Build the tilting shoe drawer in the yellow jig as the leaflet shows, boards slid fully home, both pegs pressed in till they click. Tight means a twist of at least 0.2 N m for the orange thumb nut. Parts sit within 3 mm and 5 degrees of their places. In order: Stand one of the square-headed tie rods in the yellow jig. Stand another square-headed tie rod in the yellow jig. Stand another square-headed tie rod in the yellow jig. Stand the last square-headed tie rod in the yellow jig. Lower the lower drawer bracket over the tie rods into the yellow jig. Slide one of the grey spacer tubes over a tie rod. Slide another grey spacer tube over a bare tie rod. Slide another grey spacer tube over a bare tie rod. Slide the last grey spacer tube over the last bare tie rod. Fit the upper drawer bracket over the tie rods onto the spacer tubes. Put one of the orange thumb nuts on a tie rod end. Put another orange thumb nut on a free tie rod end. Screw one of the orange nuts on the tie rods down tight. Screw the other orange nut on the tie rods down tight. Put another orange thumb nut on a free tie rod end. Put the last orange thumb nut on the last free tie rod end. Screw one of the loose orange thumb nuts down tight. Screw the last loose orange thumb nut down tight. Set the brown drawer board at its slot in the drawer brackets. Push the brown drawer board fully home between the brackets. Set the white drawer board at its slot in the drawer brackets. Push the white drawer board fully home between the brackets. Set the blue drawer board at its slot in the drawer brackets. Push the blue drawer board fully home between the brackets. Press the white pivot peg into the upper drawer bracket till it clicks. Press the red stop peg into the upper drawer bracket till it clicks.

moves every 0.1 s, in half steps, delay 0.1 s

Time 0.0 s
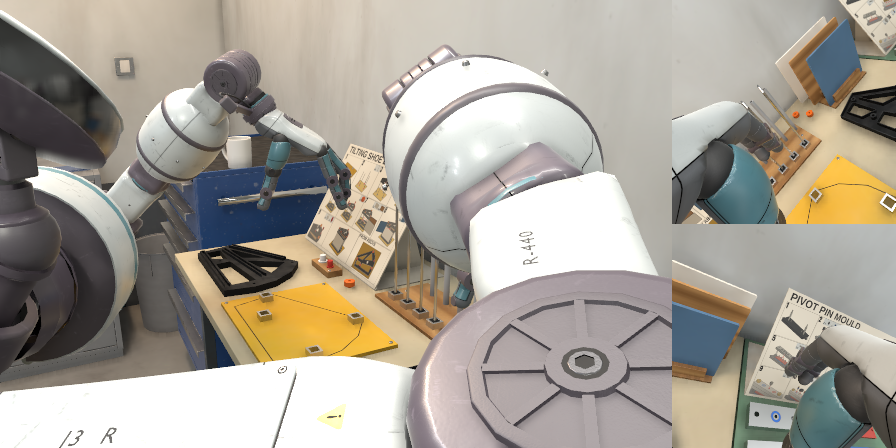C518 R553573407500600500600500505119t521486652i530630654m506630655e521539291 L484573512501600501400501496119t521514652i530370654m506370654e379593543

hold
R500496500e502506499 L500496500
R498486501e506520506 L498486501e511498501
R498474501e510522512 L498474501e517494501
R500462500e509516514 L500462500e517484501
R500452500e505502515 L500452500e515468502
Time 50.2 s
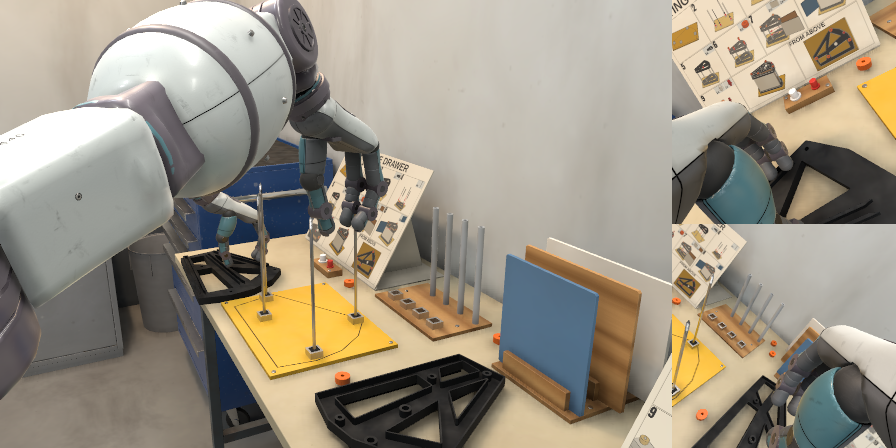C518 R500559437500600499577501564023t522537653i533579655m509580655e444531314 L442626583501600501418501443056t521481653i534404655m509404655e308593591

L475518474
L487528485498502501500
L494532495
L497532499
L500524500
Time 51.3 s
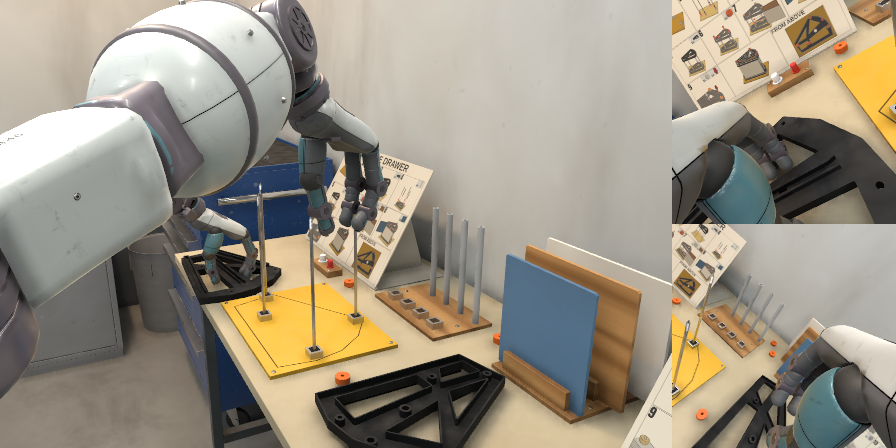C518 R500559437500600499577501564022t522537653i533579655m509580655e444531314 L436634577501600501417501445055t521480653i534405655m509404654e301595588

Lt500489500i500511500m500511500
Lt500489500i500500499m500505500
Lt500500499i500502500m500501500
Lt501483496i499510498m500507497
Lt503467489i498520495m499516493
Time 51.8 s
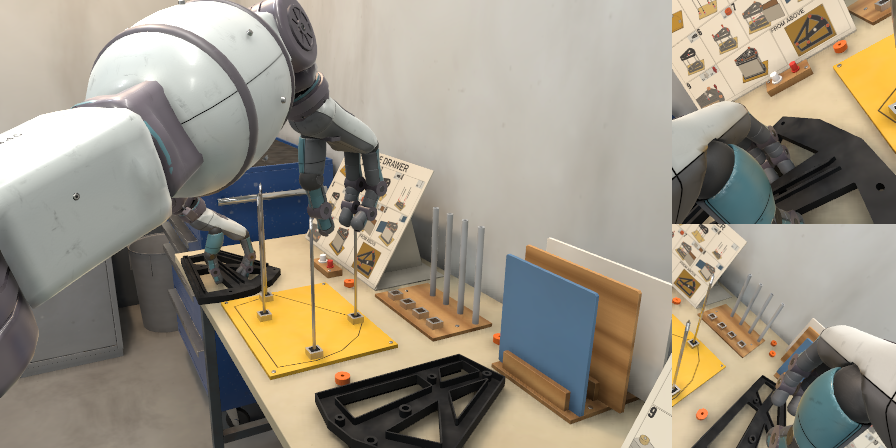C518 R500559437500600499577501564022t522537653i533579655m509580655e444531314 L436634577501600500417501445040t521473654i534412655m509413655e301595589

Lt505454482i497525492m499522491
Lt505455483i497525492
Lt505455483i497526492m499522491
hold
hold
hold
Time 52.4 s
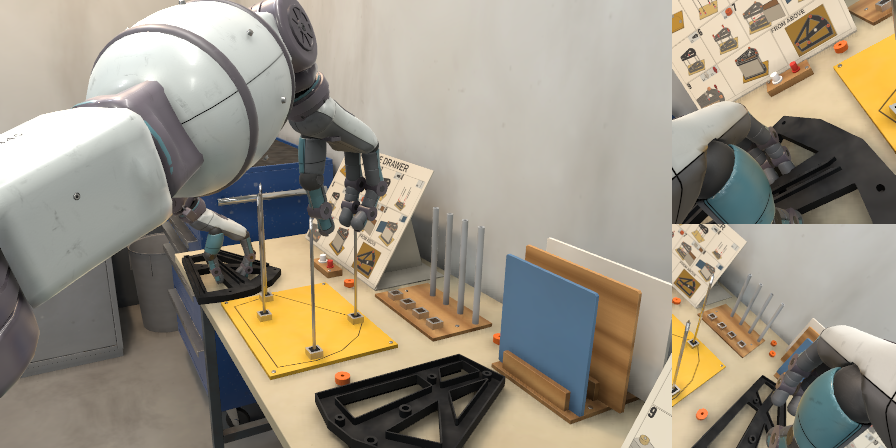C518 R500559437500600499577501564022t522537653i533579655m509580655e444531314 L436634577501600500417501445036t521471653i534414655m509415654e301595588

L500484500
L500466500
L500446500e509478516
L499438498
L497428497
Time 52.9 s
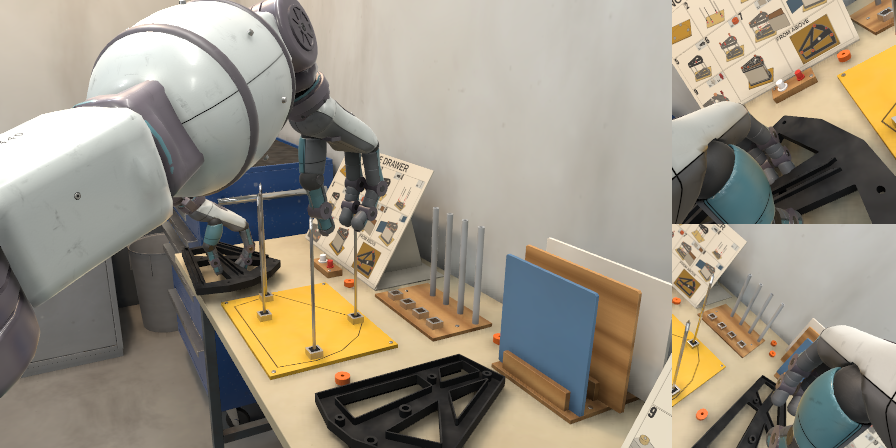C518 R500559437500600499577501564022t522537653i533579655m509580655e444531314 L436627577501600500417501445036t521471653i534414655m509415654e302593590

L496420495
L493404490
L491392486
L489386485
L489384485t507455482e539466523
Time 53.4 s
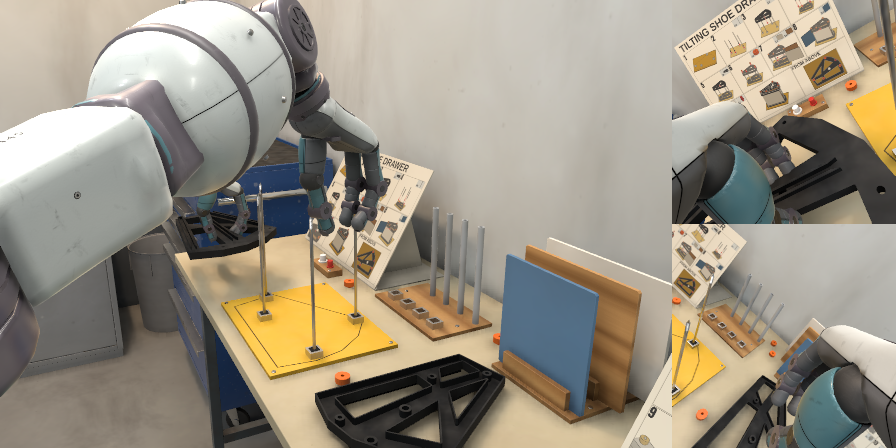C518 R500559437500600499577501564022t522537653i533579655m509580655e444531314 L434604575501600500417501444036t521471653i534414655m509415654e306587594

L491382486e545464524
L493382483e555466521
L500384475e571472513
L510390463e592476507
L529404445t506456483i496525492m498522492e618484495
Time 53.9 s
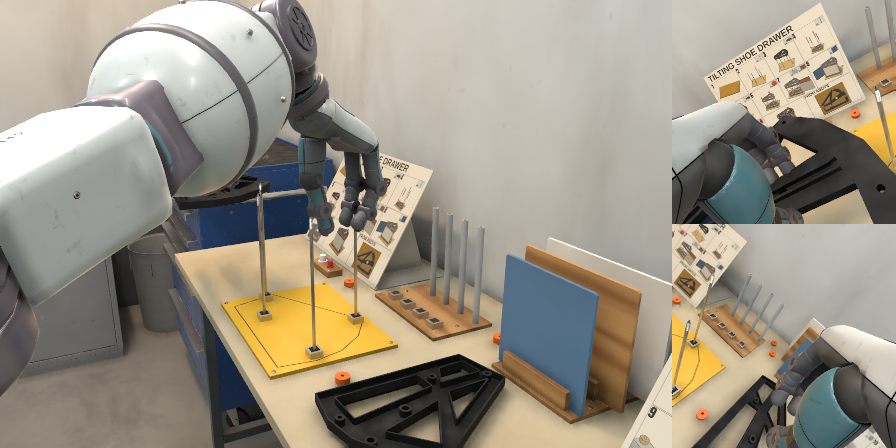C518 R500559437500600499577501564022t522537653i533579655m509580655e444531314 L433575570502600500417501444036t521471653i534414655m510415654e318579600

L544426427501498502500e634484487
L563452413501496502500t506457484m499521492e629464491
L572476408e613440498
L574492408500496500500t506458485i498524493m499520492e599426501
L574502408t505459485e592426498
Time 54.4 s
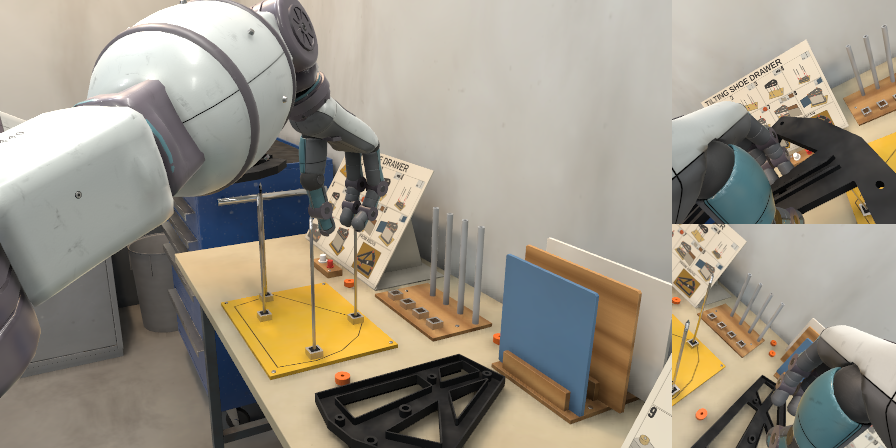C518 R500559437500600499577501564022t522537653i533579655m509580655e444530314 L446562551501600501418501443036t522471653i533414655m509415654e347571599

L574502410e592424492
L576500409498498501500t504460486i497523493m499519493e593420483
L579498410e593414477
L581494410499498498500e592406471
L576494413e585402469
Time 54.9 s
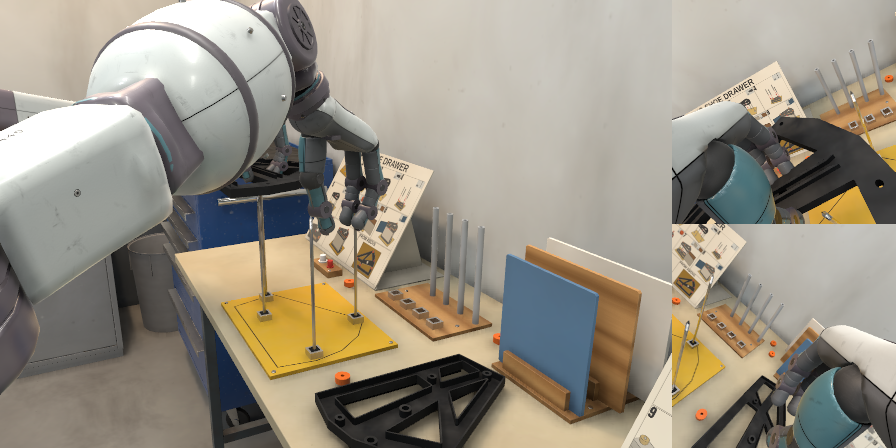C518 R500558437500600499577501564022t522537653i533579655m509580655e444530314 L465562529500600500419500441036t522471653i533414655m508415654e372551596

L572486417e579398465
L563488428e566404465
L555492441e554434464
L538502461t504461486i498523493e534472475
L522514476
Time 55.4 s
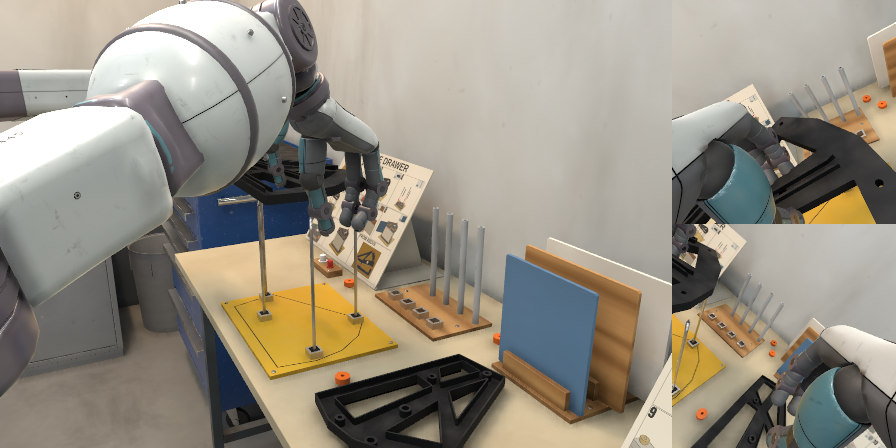C518 R500559437500600499577501564022t522537653i533579655m509580655e444530314 L482560511500600501420501441036t522471653i533414655m508415654e391528587

L508514491
hold
hold
hold
hold
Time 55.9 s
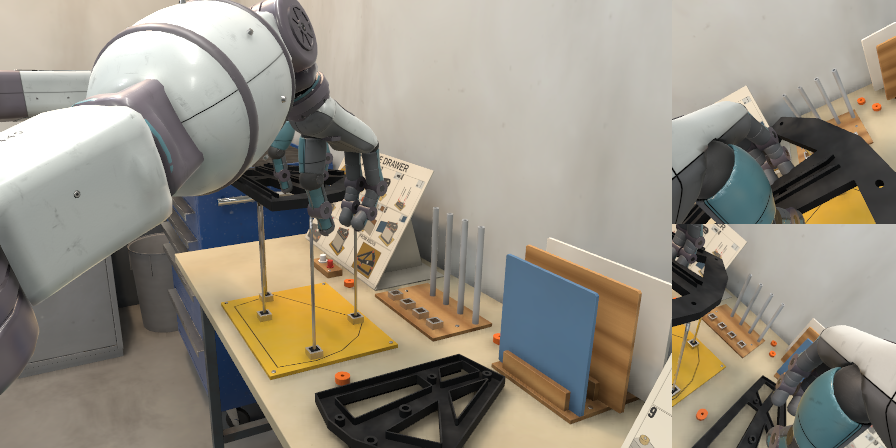C518 R500559437500600499577501564022t522537653i533579655m509580655e444530314 L483562509501600500419501441036t522471653i533414655m508415654e393528585

L501502497500502500500t503461486
L503504497501504502500
L503508497501504504500
L502508499
L500510500
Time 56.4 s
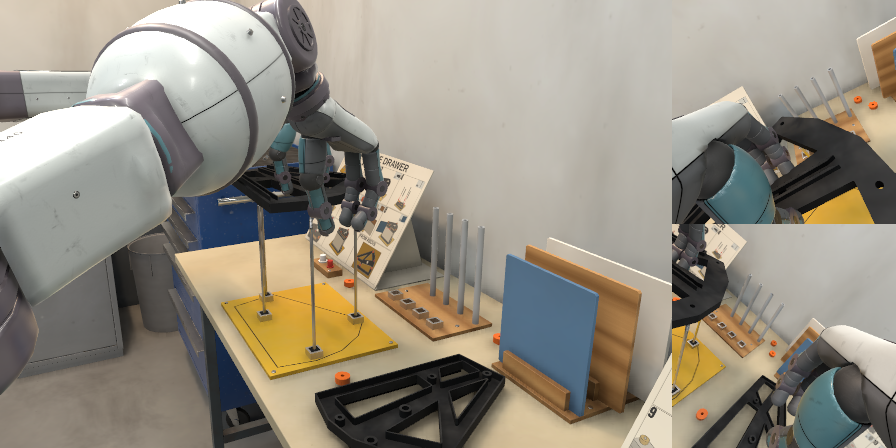C518 R500559437500600499577501564022t522537653i533579655m509580655e444530314 L484563508500600500418500442036t522471653i533414655m508415655e394529584

L500510500
L500512500
L500512500
L500510500
L500510500
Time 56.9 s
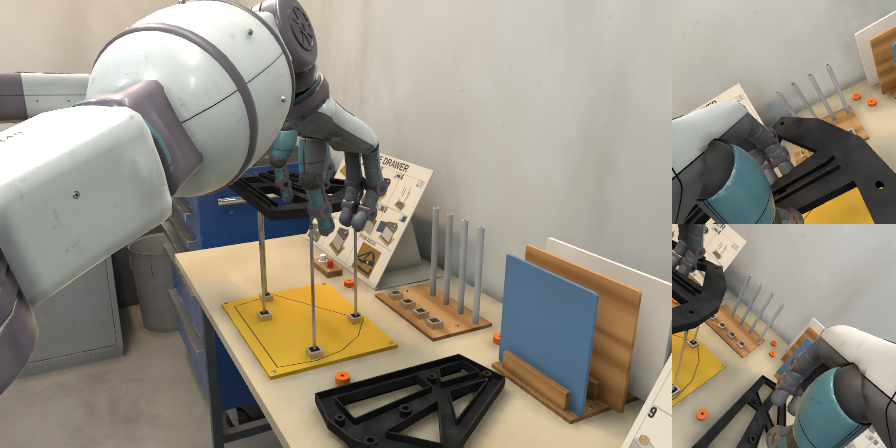C518 R500559437500600499577501564022t522537653i533579655m509580655e444530314 L484567508499600501418500443036t522471653i533414655m508415655e394531584

L499510498502500499500t503462487
L497510497506500498500
L496510493508500498500
L498510492508500498500
L498510494506500498500
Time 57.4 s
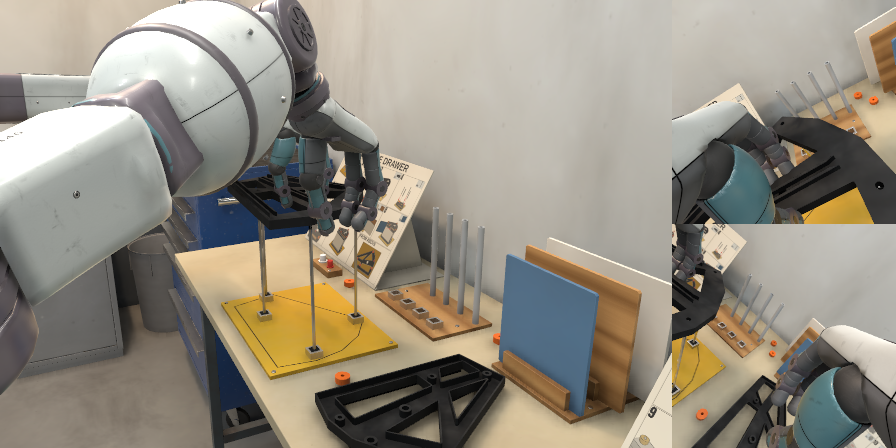C518 R500559437500600499577501564022t522537653i533579655m509580655e444530314 L483569508501600504418503443036t521471653i533414655m508415655e394532584

L499510498
L500510500
L500510500
L500510500
L499510498e499500503
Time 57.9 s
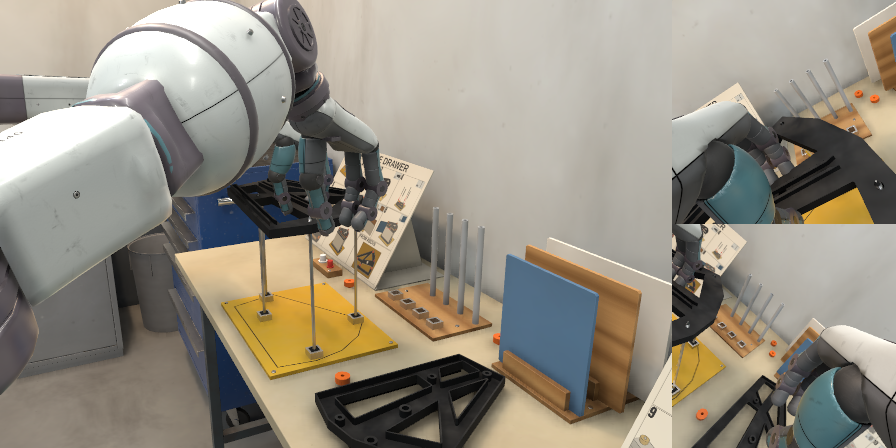C518 R500559437500600499577501564022t522537653i533579655m509580655e444530314 L483572507501600506418504443036t521471653i533414655m508415655e395533583

L500510500e499500503
L500510500e499502503
L498510501e498504501
hold
hold
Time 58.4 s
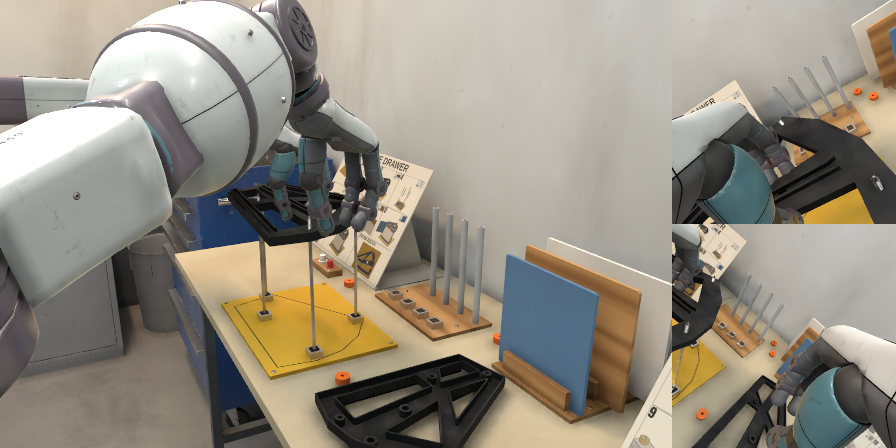C518 R500559437500600499577501564022t522537653i533579655m509580655e444531314 L483575507501600506418504443036t521471653i533414655m508415654e394534583

L500500500
hold
hold
L501508504496500501500
L502520506492500502500
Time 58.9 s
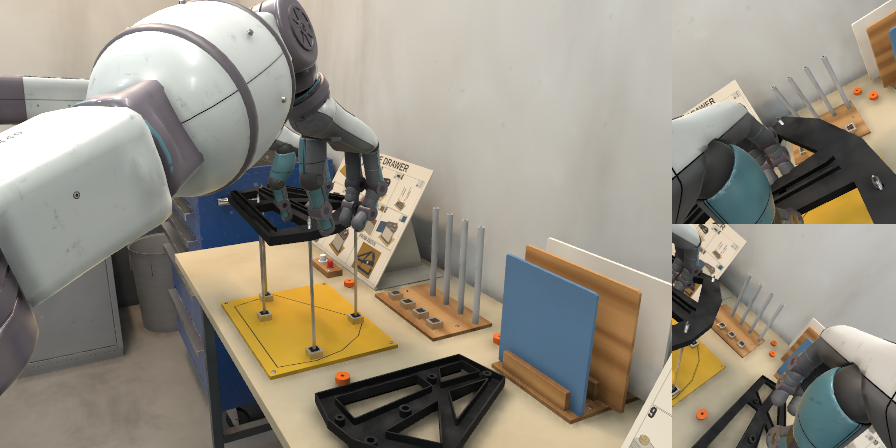C518 R500559437500600499577501564022t522537653i533579655m509580655e444530314 L483575507501600506418504443036t521471653i533414655m508415655e394534583

L502532508492500502500
L502538508494500502500
L501552504
L500566500e492530502
L499578498e492534500
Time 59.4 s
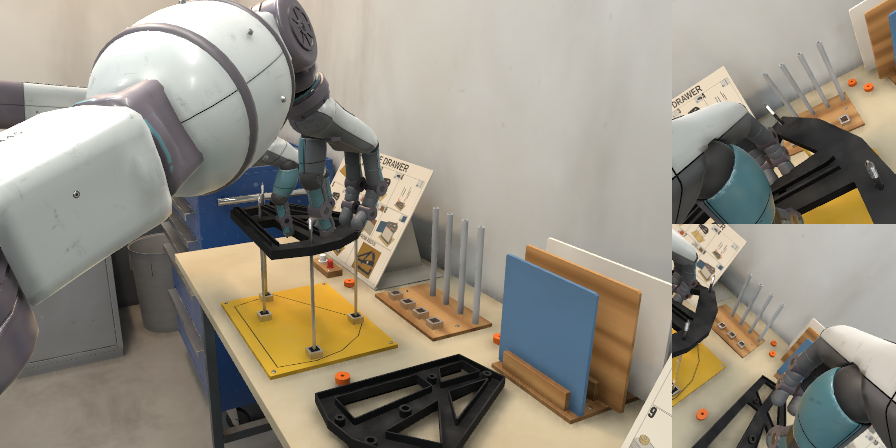C518 R500559437500600499577501564022t522537653i533579655m509580655e444530314 L484585508499600501418500443036t521471653i533414655m508415655e392539585

L500582500e491536499
L500582500e491540497
L500584500e491542497
L500584500e491542497
L500582500e492540494
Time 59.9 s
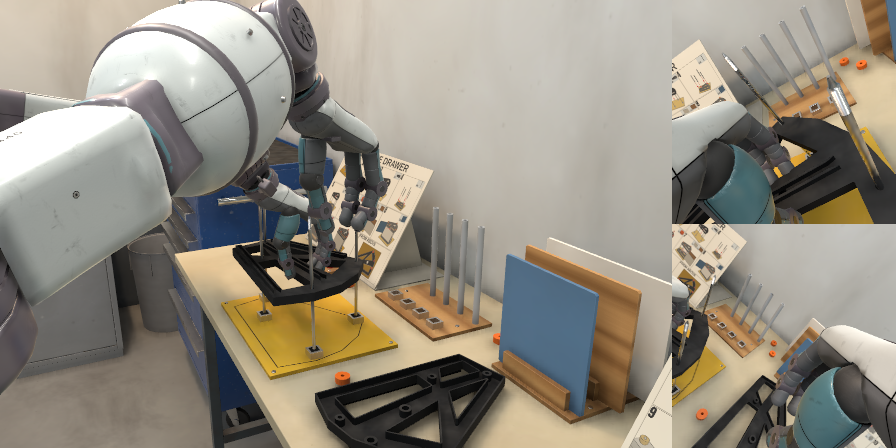C518 R500559437500600499577501564022t522537653i533579655m509580655e444530314 L484606508499600501418500443036t521471653i533414655m508415655e390549584

L499578498e492538494
L499570498e492534494
L500556500e494526495
L500542500e495520497
L500528500e497514497
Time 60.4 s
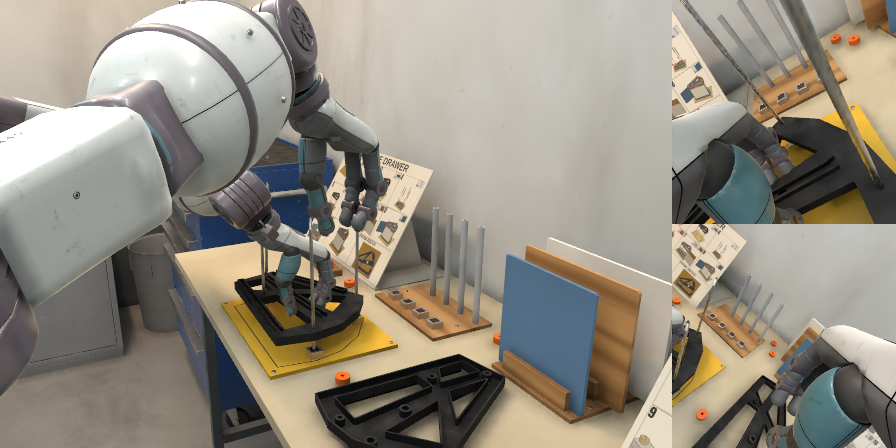C518 R500559437500600499577501564022t522537653i533579655m509580655e444530314 L484623508499600501418500443036t521471653i533414655m508415655e388558582

L500522500e496510499
L500516500e497506499
L500516500
L500510500
L500504500500502500500
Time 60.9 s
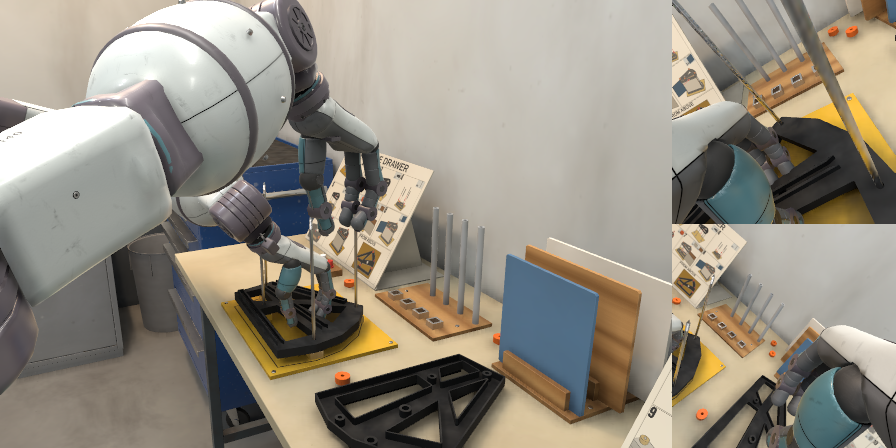C518 R500559437500600499577501564022t522537653i533579655m509580655e444530314 L484628508499600501418500443036t522471653i533414655m508415654e388560581

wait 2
L500500500500500500500t501471492i499517496m500514495
Lt500490498i500506499m500505498
Lt500501500i500499500m499500500
Lm500499500
Li500499500m500499500
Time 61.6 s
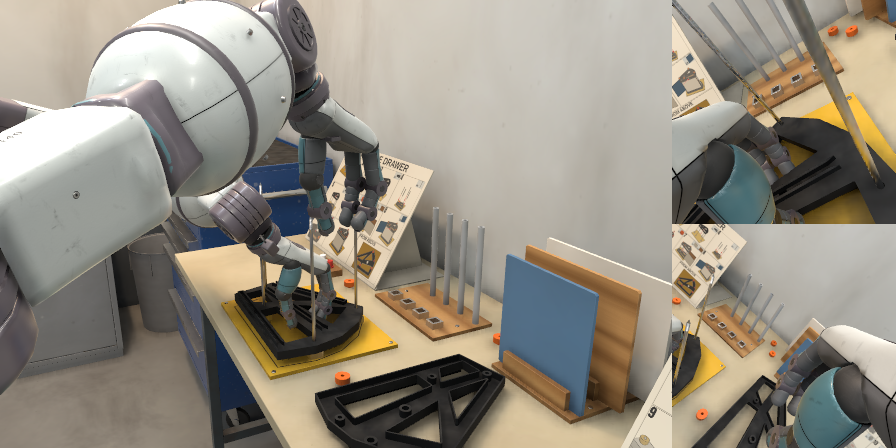C518 R500559437500600499577501564022t522537653i533579655m509580655e444530314 L484628508500600501418500443038t522473653i534413655m508415655e388561581

Lt500500499i500499500m500499500
Lt500502500i500497500m500497500
Lt500506500i500493500m500493500
Li500493500m501493500
Lt500502500i500497500m501496500
R503500501 L500498500i500501500
